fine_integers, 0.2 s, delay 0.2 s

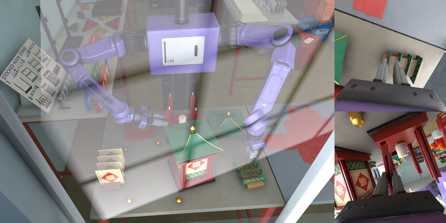R 374 -102 139, -5 92 -39, -98 2 18, 17. L 535 264 80, -2 11 -99, 99 15 0, 20. Base. Camera 1175 -92 971, -72 0 -69, 4 100 -4
37432,-10240,13872,-14237,16324,11381,1700,53526,26431,7993,-19917,-23158,-1121,2015,0,0,0

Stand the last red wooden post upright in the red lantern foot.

36319,-7873,12258,-14067,13986,10829,28,53536,26432,7979,-19919,-23156,-1123,2015,14,0,0
